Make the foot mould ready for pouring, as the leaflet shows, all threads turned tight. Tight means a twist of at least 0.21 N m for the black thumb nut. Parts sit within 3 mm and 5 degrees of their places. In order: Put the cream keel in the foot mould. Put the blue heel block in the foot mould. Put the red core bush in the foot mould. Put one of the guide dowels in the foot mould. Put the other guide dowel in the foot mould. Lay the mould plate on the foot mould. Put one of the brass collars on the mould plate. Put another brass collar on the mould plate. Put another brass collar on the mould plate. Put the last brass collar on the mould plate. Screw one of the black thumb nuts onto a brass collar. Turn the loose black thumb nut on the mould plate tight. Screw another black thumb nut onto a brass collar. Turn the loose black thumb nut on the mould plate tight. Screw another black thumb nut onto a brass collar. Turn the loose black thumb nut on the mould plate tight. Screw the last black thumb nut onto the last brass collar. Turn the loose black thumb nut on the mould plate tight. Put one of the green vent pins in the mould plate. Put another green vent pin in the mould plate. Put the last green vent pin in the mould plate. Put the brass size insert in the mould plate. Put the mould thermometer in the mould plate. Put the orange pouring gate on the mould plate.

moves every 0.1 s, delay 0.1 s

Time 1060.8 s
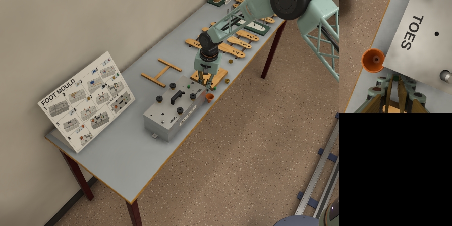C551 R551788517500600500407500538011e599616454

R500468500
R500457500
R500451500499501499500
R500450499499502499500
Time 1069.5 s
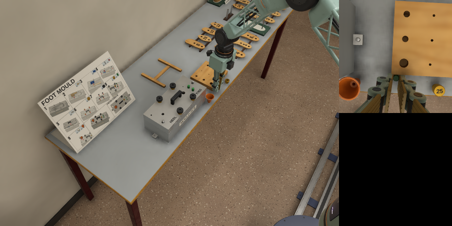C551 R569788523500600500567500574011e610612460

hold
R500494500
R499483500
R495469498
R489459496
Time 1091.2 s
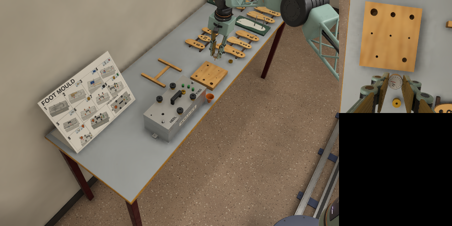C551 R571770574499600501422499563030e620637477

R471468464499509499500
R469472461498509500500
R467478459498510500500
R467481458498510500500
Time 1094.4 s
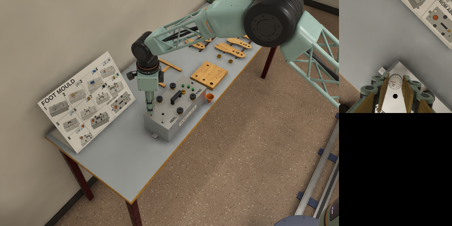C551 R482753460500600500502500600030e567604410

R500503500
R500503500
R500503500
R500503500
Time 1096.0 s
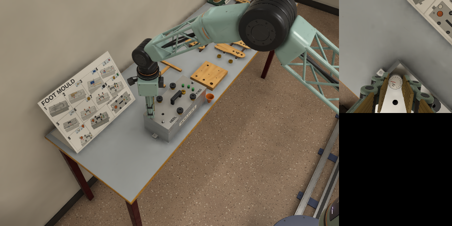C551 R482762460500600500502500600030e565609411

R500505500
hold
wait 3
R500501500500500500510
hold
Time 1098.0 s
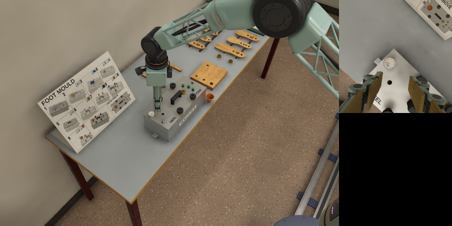C551 R493750466499600500502500600059e574598413

R551495529
R551496529
R551496529
R550496529
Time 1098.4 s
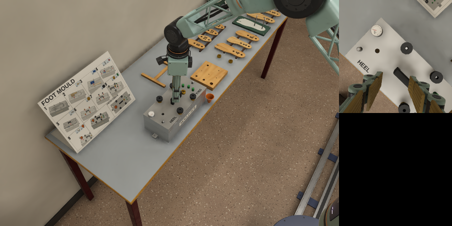C551 R513748478499600500502500600059e586590420

R551496528
R551496528
R551497529
R550504528
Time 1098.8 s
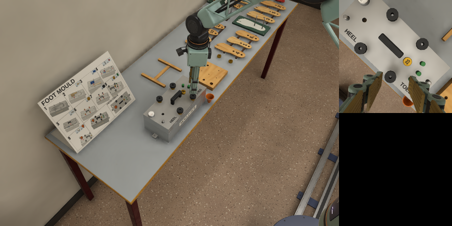C551 R534747490499600500502500600059e598584427

R546515526
R537531521
R528543516
R517551510
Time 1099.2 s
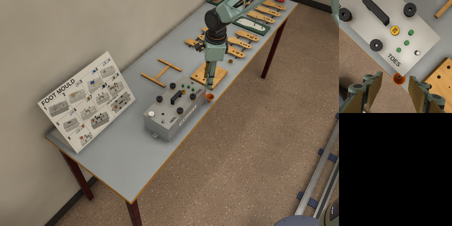C551 R553752500499600499502501600059e607585436

R509548505
R504538501
R501528500
R500514500
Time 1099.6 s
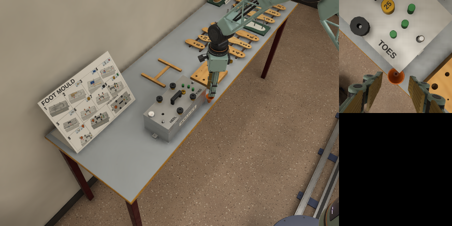C551 R558771503500600499502501600059e605596444

hold
hold
hold
hold
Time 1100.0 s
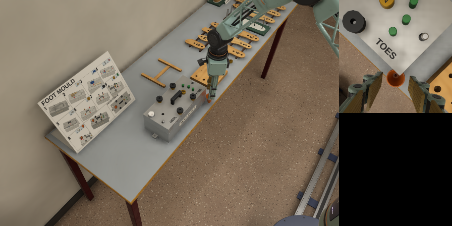C551 R558775503500600500502500600059e603598445

R500508500
R500515500
R500518500
R500513500
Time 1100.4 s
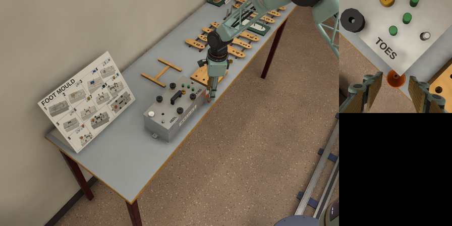C551 R558777503500600500502500600059e603600446

R500508500
R500506500
R500503500
R500502500
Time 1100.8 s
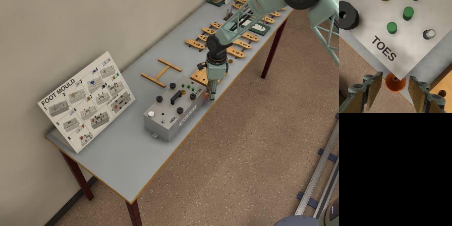C551 R558782503500600500502500600059e602603448

hold
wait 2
R500500500500500500479
hold
hold
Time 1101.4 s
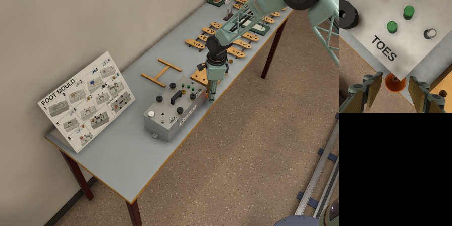C551 R558782503500600500502500600059e601603448

hold
hold
hold
R500493500
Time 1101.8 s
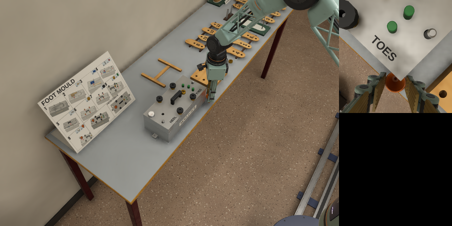C551 R558782503500600500502500600044e601603448

R500482500500500500493
R500467500500500500504
R500455500
R500448500
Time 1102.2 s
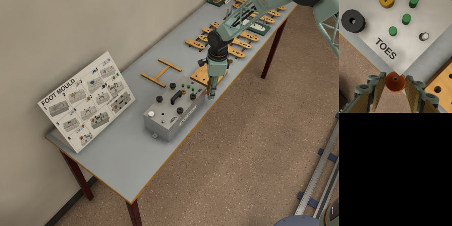C551 R558773503500600500502500600044e603598445

R500443500
R492447495
R480454487
R466465478500501499500
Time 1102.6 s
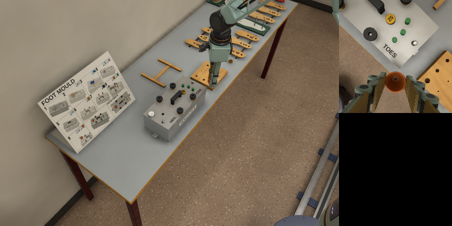C551 R556751502499600500502500600044e609585438

R458476472
R454484469
R452490469
R452493469
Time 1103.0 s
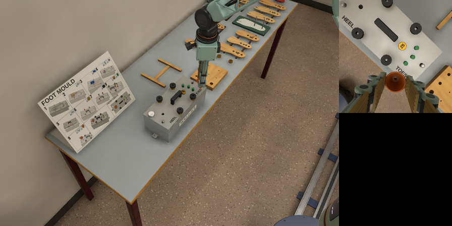C551 R539741491501600501503499600044e603580427

R451494468
R451497468
R451499468
R452503468
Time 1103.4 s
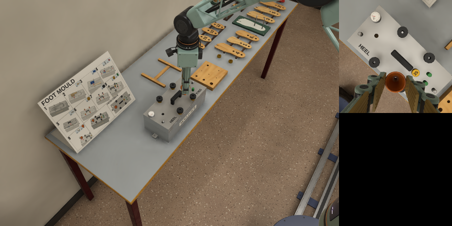C551 R519739477501600501503499600044e592582418

R453508469
R457516471
R463525476499501502500
R474528483
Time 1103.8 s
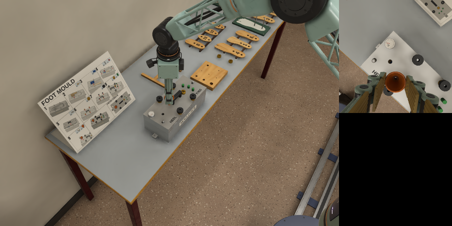C551 R501743465502600500503500600044e580589411

R486527492
R496519497500500502500
hold
R501502500
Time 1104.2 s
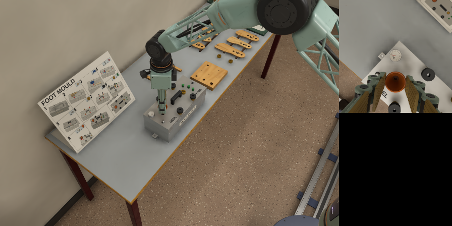C551 R495753461500600500504500600044e574596411

hold
hold
R500502500
R500502500
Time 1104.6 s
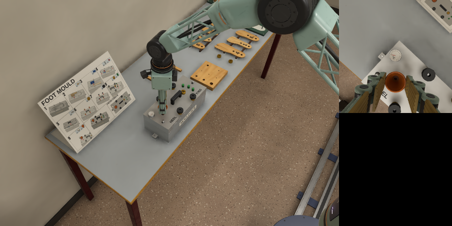C551 R496753461500600500504500600044e574596411

R500503500
R500503500
R500503501
R500504501
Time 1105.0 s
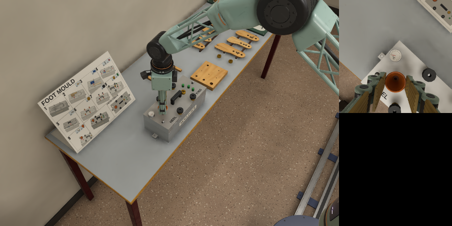C551 R496754461500600500504500600044e574596411

R500506500
R500508500
R500507500
R500504500
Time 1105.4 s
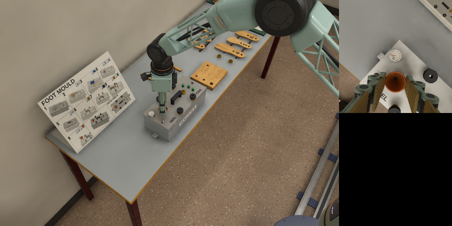C551 R496757461500600500504500600044e573598412

hold
hold
R500501500500500500510
hold
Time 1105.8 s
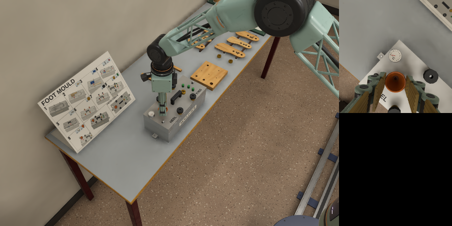C551 R496757461500600500504500600044e573598412

hold
hold
R500499500
hold
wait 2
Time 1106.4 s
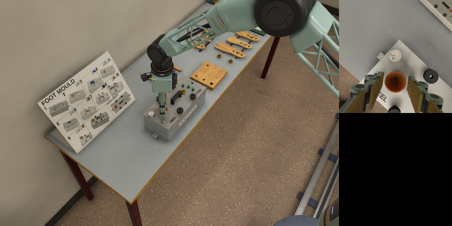C551 R496757461500600500504500600054e573598412

R500489500
R500477500
R500463501
R500457503500500500530
R499452507
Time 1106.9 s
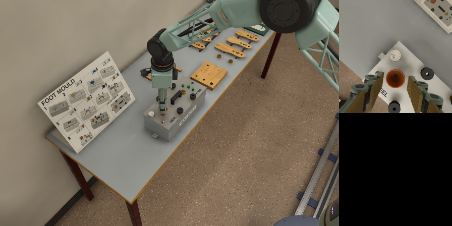C551 R496749461499600500504500600054e575593410

R499450511
R497455515
R497461516
R498470514
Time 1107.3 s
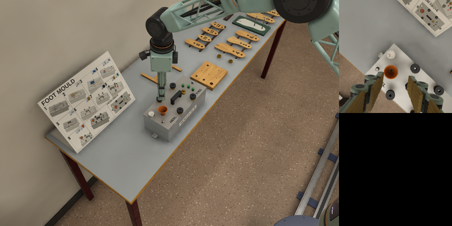C551 R495729466499600501504499600054e581586409

R499479511
R499489506
hold
R500501500
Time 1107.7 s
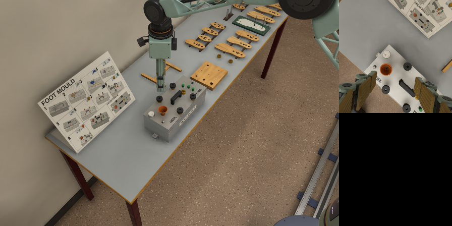C551 R494720470499600500504500600084e583584410

hold
hold
hold
hold
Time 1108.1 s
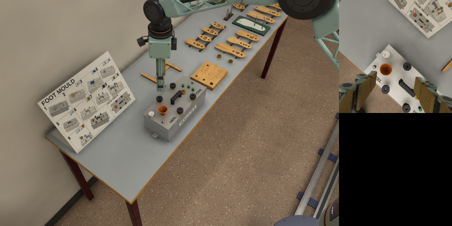C551 R494720470500600500504500600084e583585410

hold
hold
hold
hold
